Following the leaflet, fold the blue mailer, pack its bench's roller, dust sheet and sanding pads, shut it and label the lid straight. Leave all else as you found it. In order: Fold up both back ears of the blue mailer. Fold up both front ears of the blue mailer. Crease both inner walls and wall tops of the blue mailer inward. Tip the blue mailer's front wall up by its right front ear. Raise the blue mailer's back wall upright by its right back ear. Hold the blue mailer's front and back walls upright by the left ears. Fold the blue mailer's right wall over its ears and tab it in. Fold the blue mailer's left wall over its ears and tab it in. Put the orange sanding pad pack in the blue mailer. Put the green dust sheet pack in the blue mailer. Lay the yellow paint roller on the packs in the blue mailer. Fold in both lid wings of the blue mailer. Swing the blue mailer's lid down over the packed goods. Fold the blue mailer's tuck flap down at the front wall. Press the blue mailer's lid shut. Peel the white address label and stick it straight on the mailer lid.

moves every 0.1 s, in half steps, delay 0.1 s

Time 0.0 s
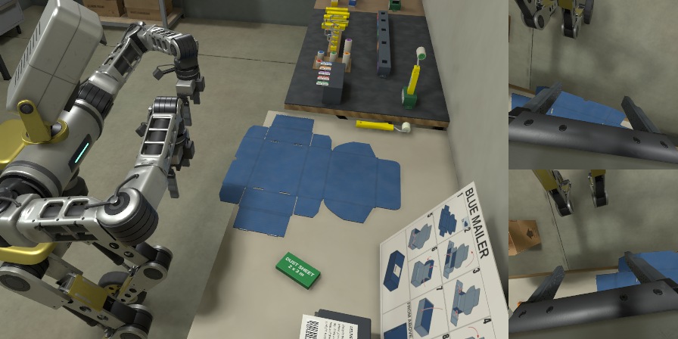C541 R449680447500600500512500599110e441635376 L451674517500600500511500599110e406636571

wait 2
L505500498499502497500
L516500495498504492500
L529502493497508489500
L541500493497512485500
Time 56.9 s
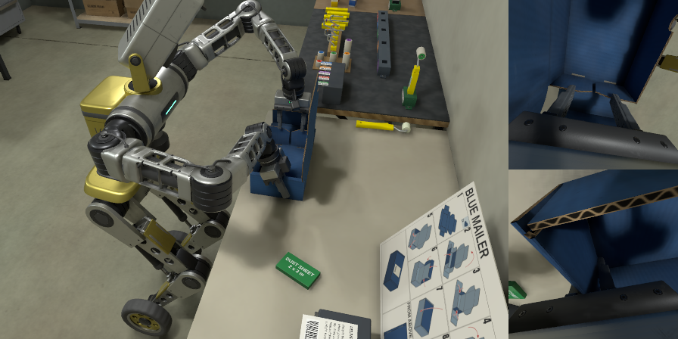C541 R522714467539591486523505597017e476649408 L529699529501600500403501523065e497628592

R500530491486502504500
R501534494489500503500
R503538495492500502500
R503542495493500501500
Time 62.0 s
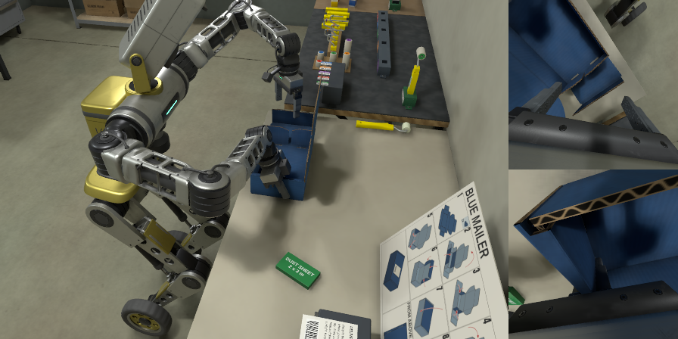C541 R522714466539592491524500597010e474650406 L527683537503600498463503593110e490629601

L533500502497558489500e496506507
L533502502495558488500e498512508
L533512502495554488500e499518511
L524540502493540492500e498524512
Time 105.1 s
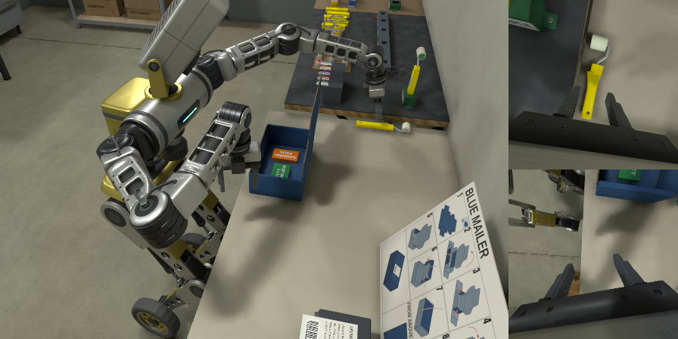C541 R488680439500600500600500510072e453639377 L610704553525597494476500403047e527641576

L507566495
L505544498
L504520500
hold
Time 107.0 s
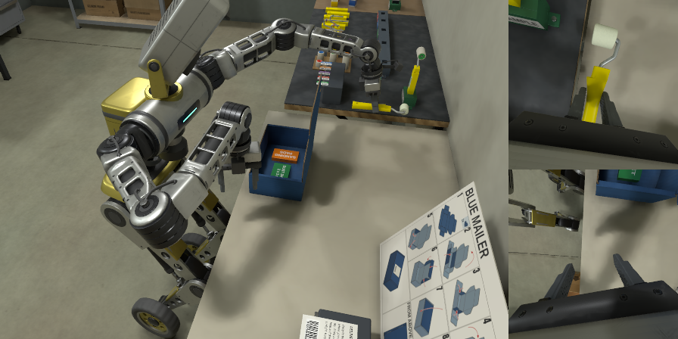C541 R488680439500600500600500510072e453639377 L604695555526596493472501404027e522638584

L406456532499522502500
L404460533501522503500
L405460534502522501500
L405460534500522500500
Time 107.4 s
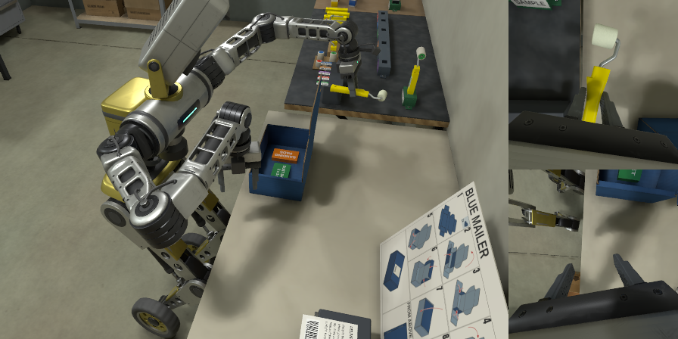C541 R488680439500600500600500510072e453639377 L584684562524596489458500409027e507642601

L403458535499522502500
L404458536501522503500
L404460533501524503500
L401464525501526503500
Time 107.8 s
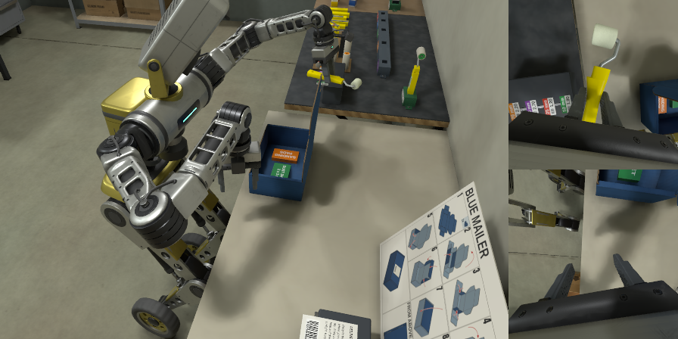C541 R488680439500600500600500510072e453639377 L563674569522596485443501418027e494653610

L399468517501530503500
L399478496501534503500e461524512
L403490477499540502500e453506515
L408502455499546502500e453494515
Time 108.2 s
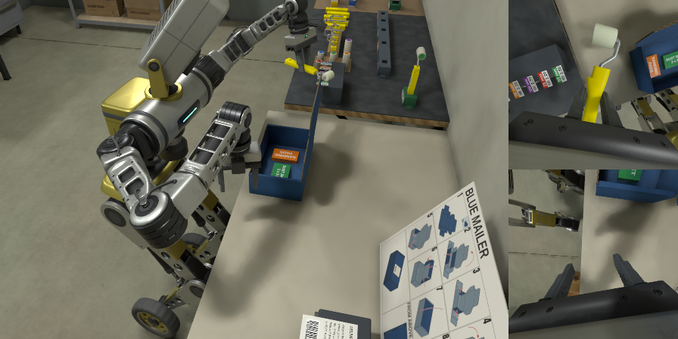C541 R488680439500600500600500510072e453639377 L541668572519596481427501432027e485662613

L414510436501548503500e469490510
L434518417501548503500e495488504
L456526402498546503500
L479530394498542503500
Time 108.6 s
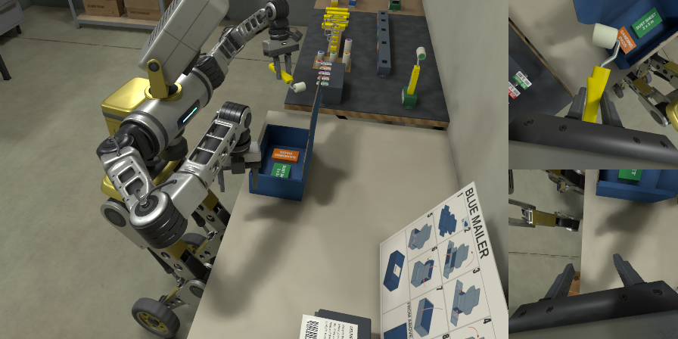C541 R487680439500600500600500510072e453639377 L523670559511597477408501461027e479660615

L496532392499538502500
L503534392497536501500
L503534392497534501500
L505534393497534501500
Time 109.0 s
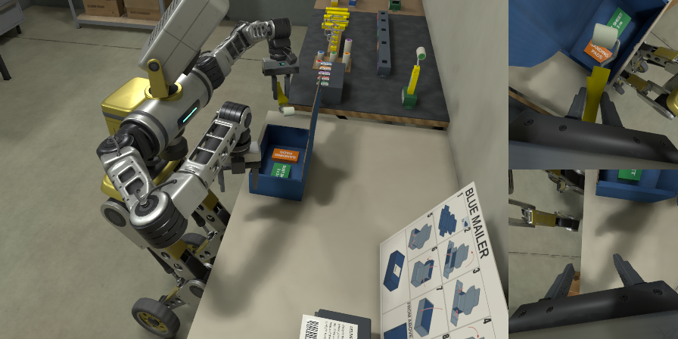C541 R488680439500600500600500510072e454639377 L521677537503597475401500489027e492652611

L505536393499534502500
L503540396499532502500e586474429
L504546403497530501500e574482425
L502560430498522499500e552500444
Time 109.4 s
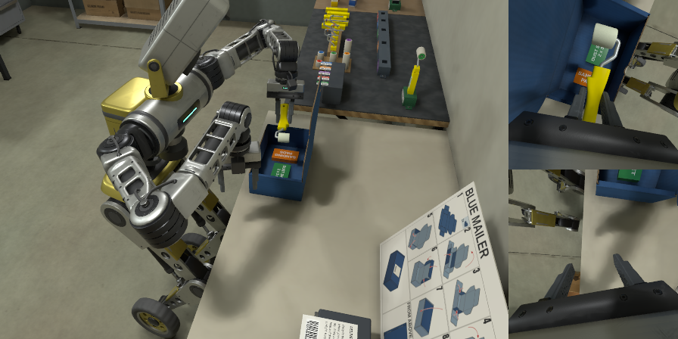C541 R488680439500600500600500510072e454639377 L522685514496597476401500514027e512646597

L501580462497510501500e527518469
L501588482497504501500
L499586493
L497568496
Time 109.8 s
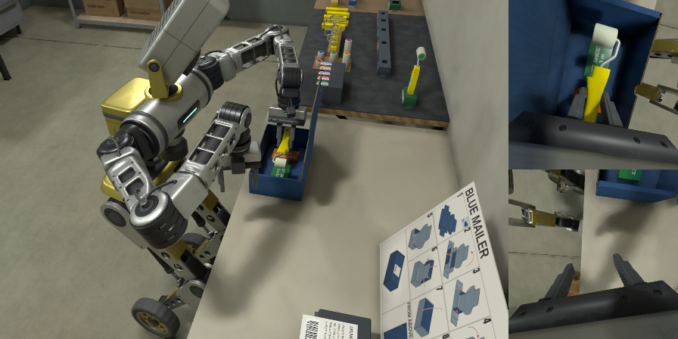C541 R488680439500600500600500510072e453639377 L522700504494597475403500525027e519648590

L498548499
L500526500
hold
hold
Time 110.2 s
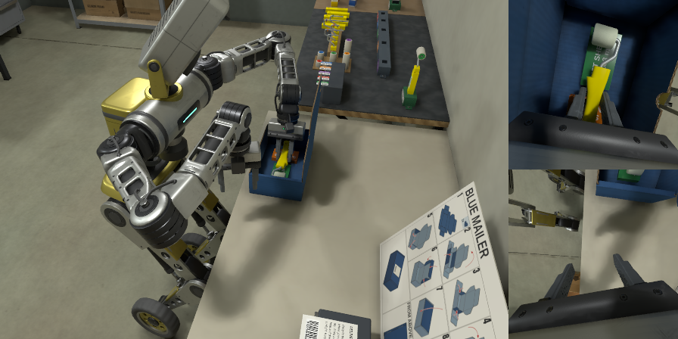C541 R488680439500600500600500510072e453639377 L522712504494597475403500525027e520652589

L500500500500500500518
hold
hold
hold
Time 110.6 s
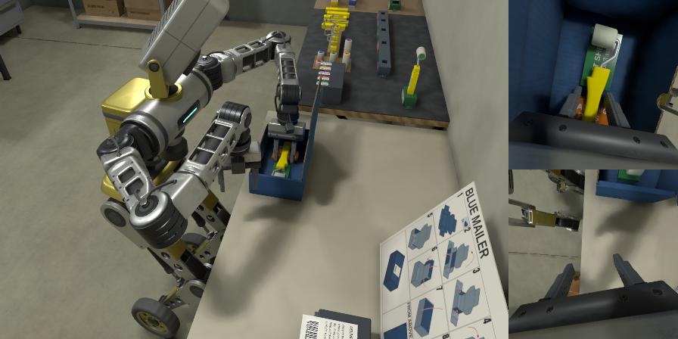C541 R488680439500600500600500510072e453639377 L522712504494597475403500525045e520652589

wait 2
R521500487514506496514 L500468500500500500515
R544498474527514492500 L500436500
R560496463540520490500 L500412500
R571494459546524487500 L500402504e494462506
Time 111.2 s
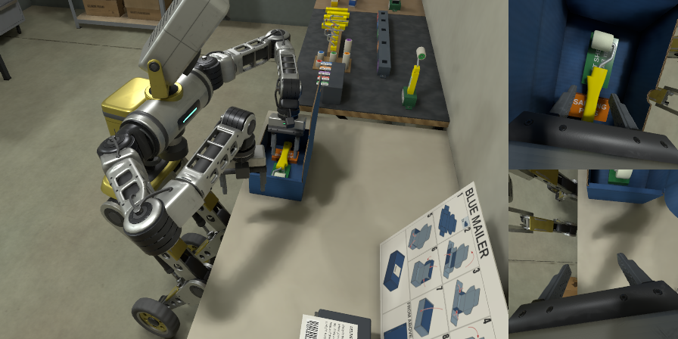C541 R492680436503599510600497504086e449643375 L522705504494597475403500525060e520650590

R574494454547526485500 L497398517496500503500
R575492453547524485500 L496402532494502503500
R578490452547524485500 L495408545491502504500
R578490452547526485500 L493410553490504506500
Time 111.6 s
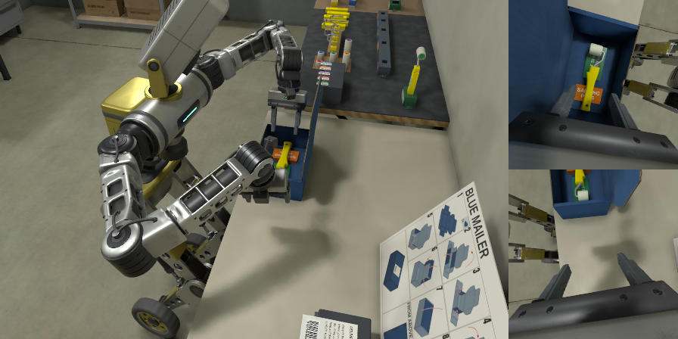C541 R508678427517589543598489483086e439651370 L521683508493596472403500525060e516644593

R578490452547526485500 L494412556488504505500
R577488449547524485500 L495412557488502505500
R577486449549524486500e507528504 L504412555488504505500
R574488450546524487500 L515412552487504507500
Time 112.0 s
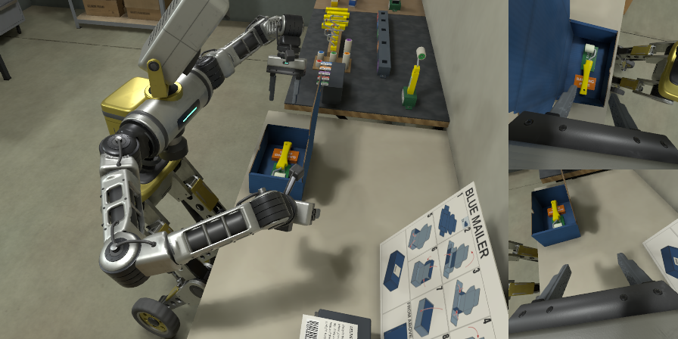C541 R526676415536566566591489461086e437659369 L520663520489593464404499528060e507644601

R563490457538522489500 L533414544484504507500
R547492469528516491500 L552418534483504506500
R526494482517508494500 L569430520483506506500e522476478
R510498494 L582442509482506508500
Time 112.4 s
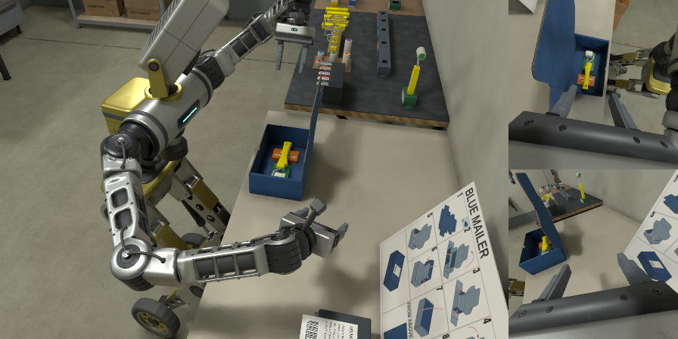C541 R539674406552540575583496445086e440665371 L527643530484587453405499531060e507643601

L592454499480504507500
L601468488480504507500
R500500500500502500500 L602490474480506507500
L597512463480506507500
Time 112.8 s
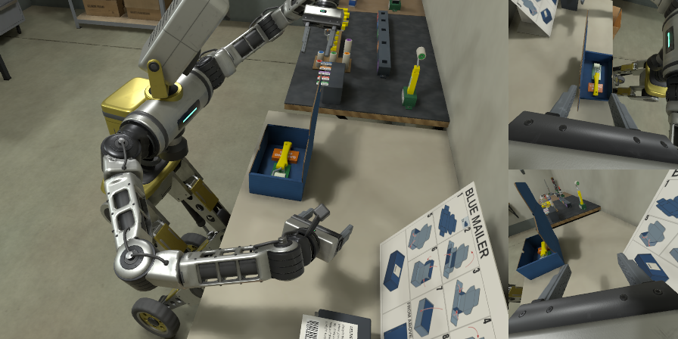C541 R541673405553538576583497444086e441666371 L546632530476577441407498535060e515637593

L586534449481504505500
L574552441484502505500
L565564438484502505500e531520458
L557566440484504505500e530520455
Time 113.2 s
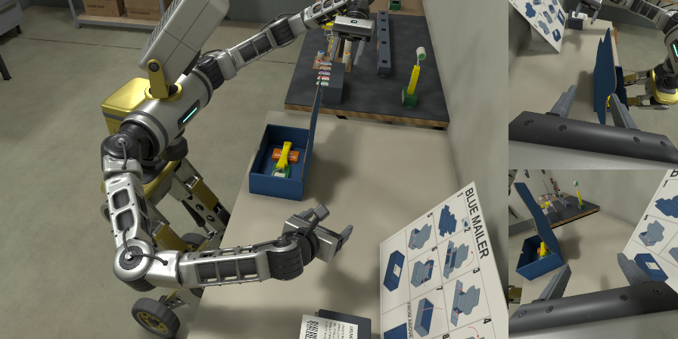C541 R541673405554538575582497443086e441666371 L565638520470566432408499540060e524638581

L546556450486502504500
L535542462492500502500
L519522479495500502500
L508508491
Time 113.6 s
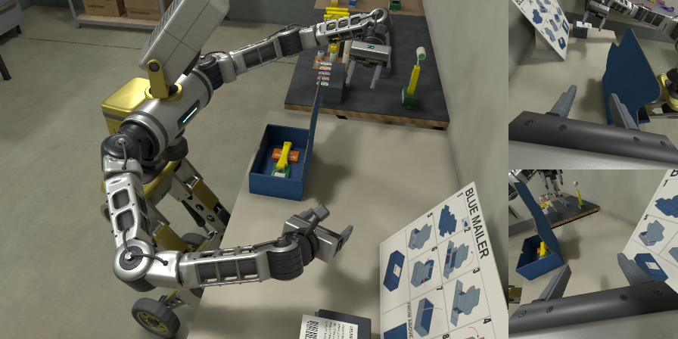C541 R541673405554538575582497443086e441666371 L575650509466558426409500542060e530642571

L503502499500500500500
L500502500
hold
hold
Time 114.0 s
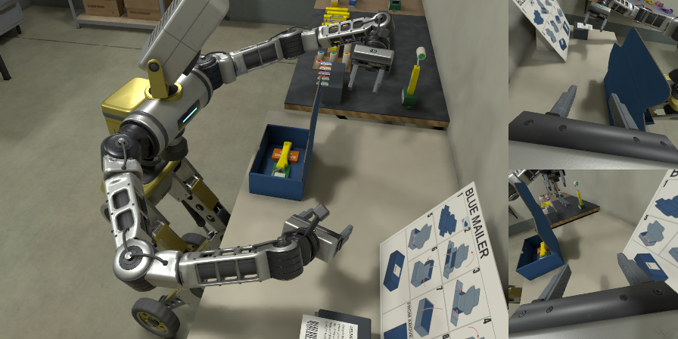C541 R541673405554538575582497443086e441666371 L576651508465557426409500542060e530643570

B499500501
B494500511
B484500529
R498498503 L499498506 B475499545
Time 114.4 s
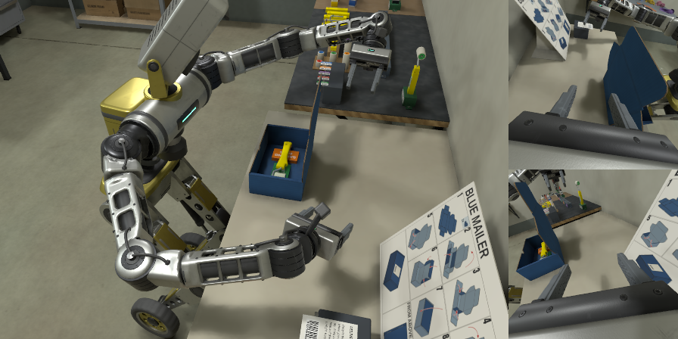C541 R542674408552538577583498445086e442666372 L574651512467558425408500540060e528643572

B471499552
R499500502 B473499549
B480499536
R501502498 B491499518
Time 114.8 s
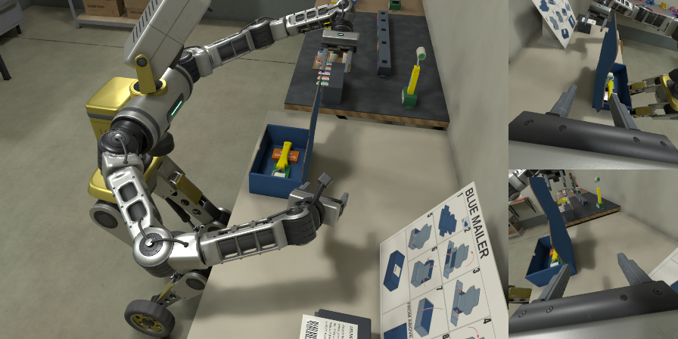C541 R542673431540538584591497458086e449666379 L559651539479557421403500526060e505643590

R501502494 L501502494
L503502495
hold
hold
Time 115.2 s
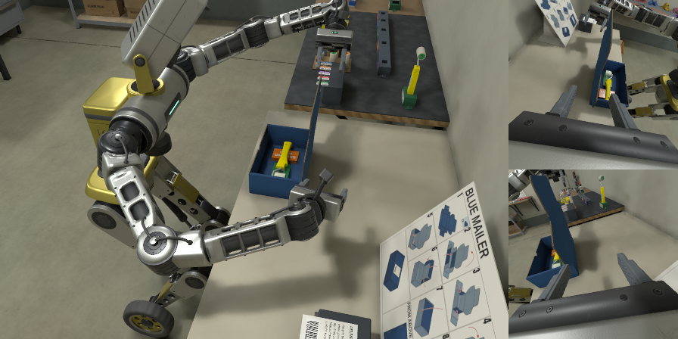C541 R542674432538538584591497459086e450666380 L557651540480557421403500524060e500643593

hold
R511498513509504500500 L479506484
R519498527516508500500 L457516467
R513498521512506500500 L458530451
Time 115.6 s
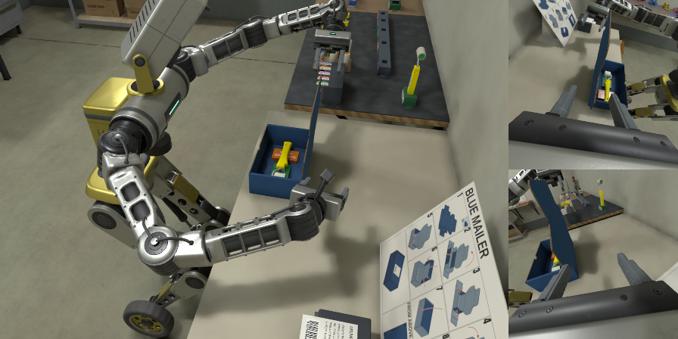C541 R544673434540534585591499458086e451667381 L554652538480557421403500524060e499644594

L471542438
R501500498 L477546430
L482546435
L485542446
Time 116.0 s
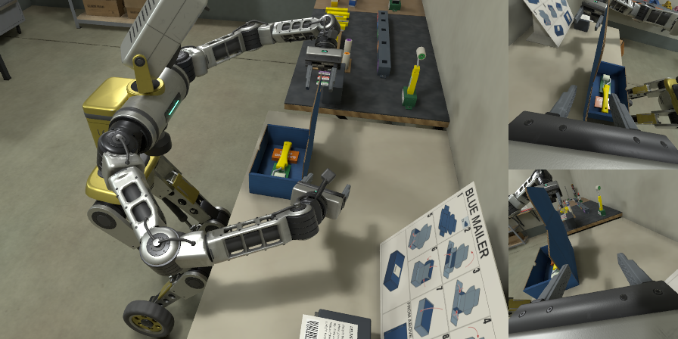C541 R545673436542531585590501456086e451668381 L548661524480558421403500524060e497649599

L488534456
L492520473
L498508487
hold
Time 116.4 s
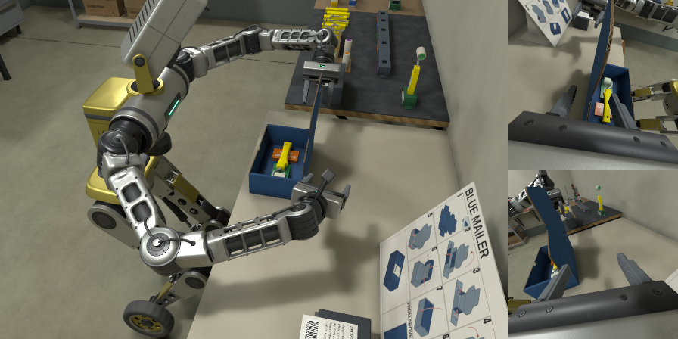C541 R545673436542531585590501456086e451668381 L545667516480557421403500524060e497652598

hold
hold
R505500524 L502500501500500500460
R507500545 L502500501500500500460
R495500557499496497500 L500500500500500500460
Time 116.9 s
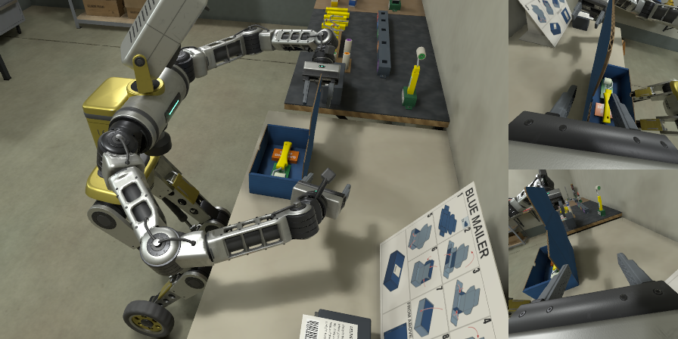C541 R545673438542531585590501456086e452668382 L546667516480557421403500524052e498652598

R479500557501492498500 L498500499500500500478
R459500553500488500500
R448500551499482502500 L500500500
R457500561500476500500
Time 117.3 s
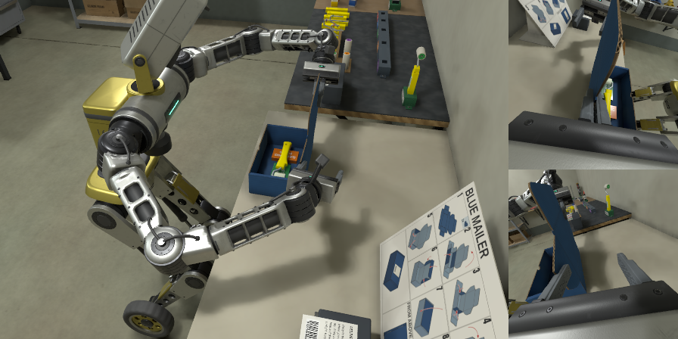C541 R541673450537531587592500461085e452669382 L546667516480557421403500524003e498652598

R470500577502474501500
R482502586502484501500
R493500574
R501500564
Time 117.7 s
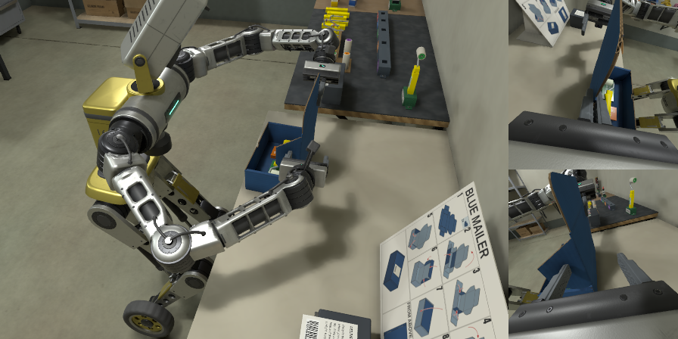C541 R534673464523531592597500476085e456671385 L545667517478558421404500526003e498652598

R511500554
R510500531
hold
hold
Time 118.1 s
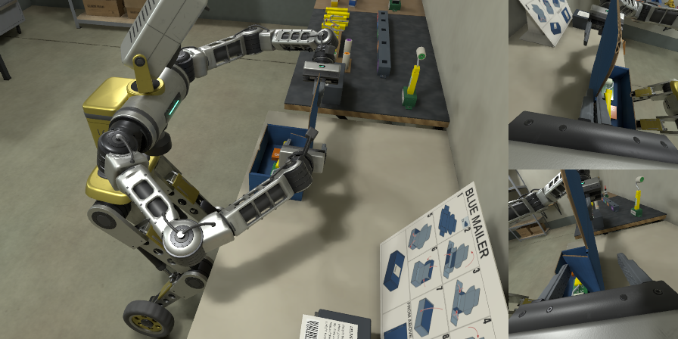C541 R535673475523531592597500476086e461671389 L546667516480558421403500524003e498652598

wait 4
R503502499
hold
R500500500
hold
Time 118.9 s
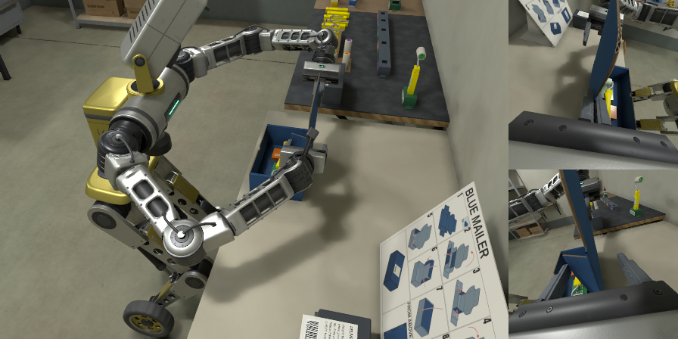C541 R535673475523531592597500476086e461671389 L546667516480558421403500524003e498652598

hold
hold
R500500500500500500460
R500500500500500500460
R503500499500500500460
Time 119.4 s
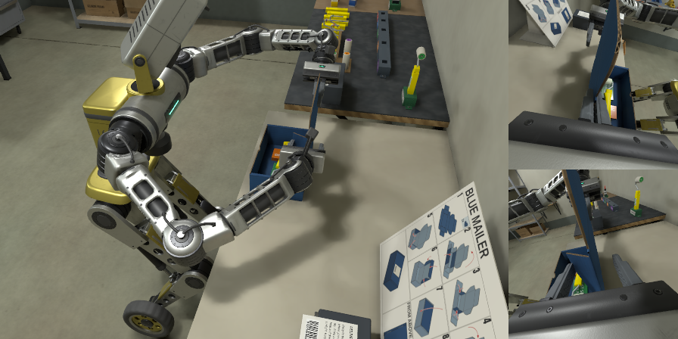C541 R535673475523531592597500476054e461671389 L546667516481558421403500524003e498652598

R503500499500500500460
R502500501500500500461
hold
R500500500
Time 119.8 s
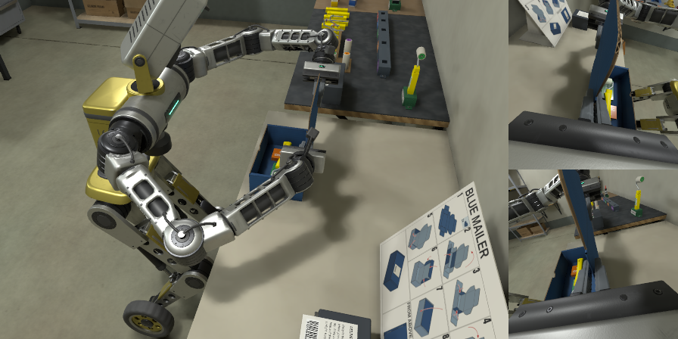C541 R535673475522531593597500477008e461671389 L546667516480558421403500524003e498652598

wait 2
L499500502500500500540
L498502508500500500540
L493508533500498500540
L489516560500498500518
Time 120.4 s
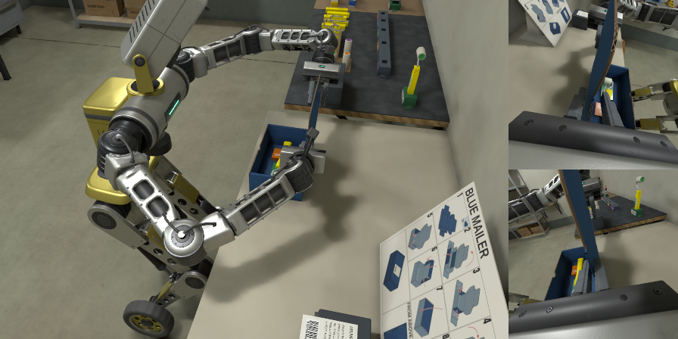C541 R535673475523531592597500476007e461671389 L545667516480558421403500524042e497652598

L486520577e460504542
Re501492498 L484520578e460502542
L474512550500496500500
L464506519500490500500
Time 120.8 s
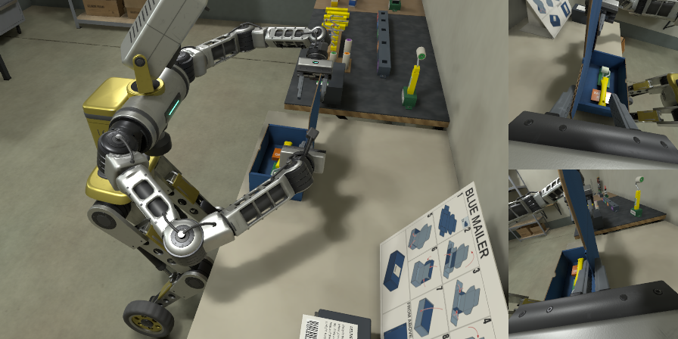C541 R535673475523531592597500476007e461670389 L542671532481558420403500523061e489653607

R501500498500504500500 L460502498500488500500
R502500497499506497500 L457502487499488502500
L459502475499488502500
R503500499498508495500 L465504469502488501500
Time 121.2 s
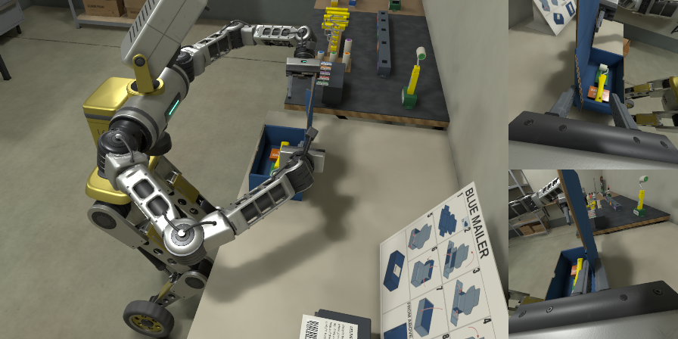C541 R534673475521531593598499479008e461670389 L535672533489557419401500514061e480654615

R502500501 L472504464502492501500
R499500502498506495500 L478504465500496500500
R494502503496504486500 L482504474
R485502506496502479500 L480508487
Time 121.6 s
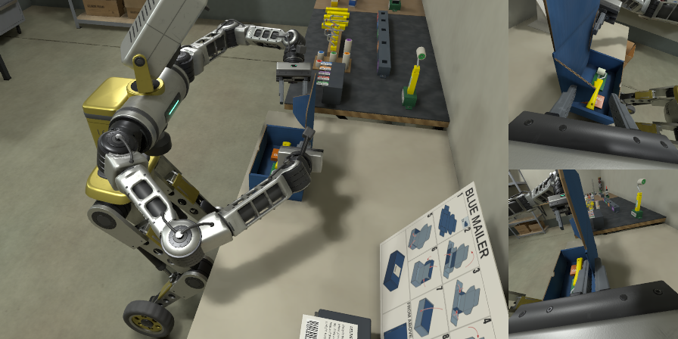C541 R534673475524531592597495477008e460670388 L529673527495558418400500507060e477654617

R477504508492502473500 L474514497
R472506509491500467500 L470518504
R469510510491500463500 L468522507
R469514510490500460500 L470524508
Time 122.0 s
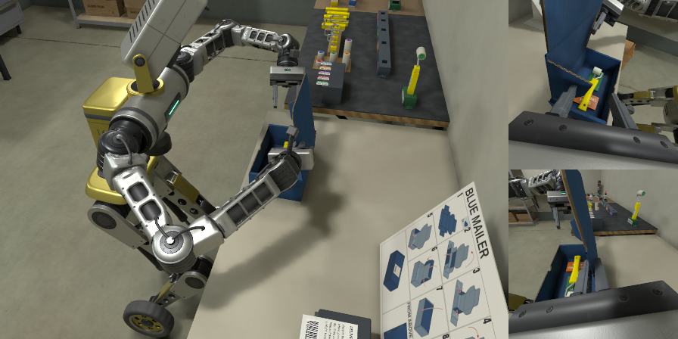C541 R529674476531530590594475476007e455671385 L523676526495558418400500507060e473654619

R469518510490500460500 L472528509
R470520508490500460500 L475532509
R470524508489498459500 L475534509
R470526508489498457500 L477538508
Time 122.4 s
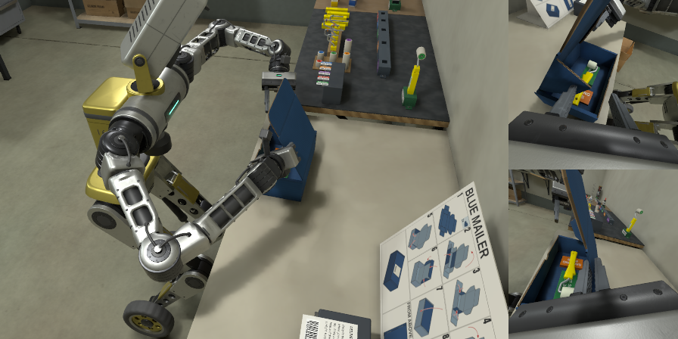C541 R522677478540526588581446479007e448674381 L517682528495557418400500507060e467655622

R474528506489500457500 L480540507
R478528506491500463500 L486532508
R486520504494500478500 L497498526502500501500
R495510502498498492500 L507460541505500498500
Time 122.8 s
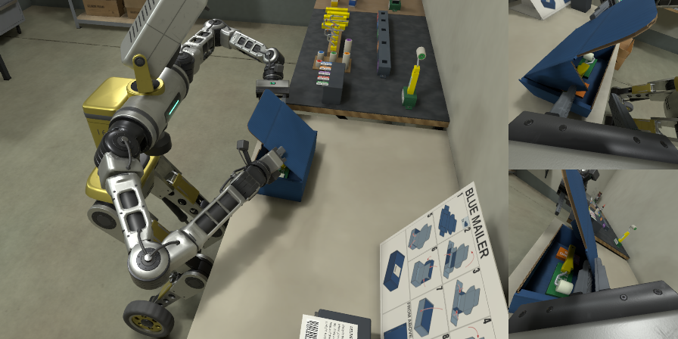C541 R516682479547519586560422484007e441679380 L512690530495557418400500507060e462655624

R500504500499498497500 L506432531518500489500
R500502500 L500416512530498480500
L495408497539498476500
L493408487541496475500
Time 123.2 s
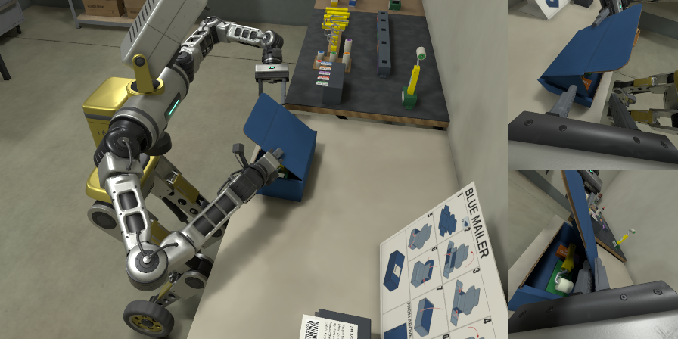C541 R516683479547518586557419486007e440680380 L513676536500567426400507507060e461653624

L490420465539496476500e583462459
L486438444536498477500
L481466423531498481500
L480490409524498486500
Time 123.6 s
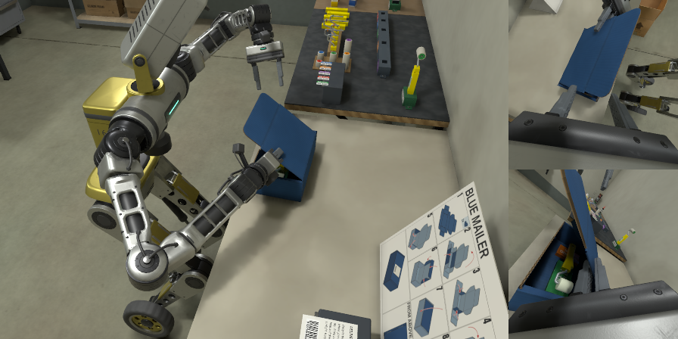C541 R516683479547518586557419486007e440680380 L511659529516585450403524509060e478645616

L480502404519498487500
L480504401518500489500
L480506401518500489500e557440385
L479510406518498489500
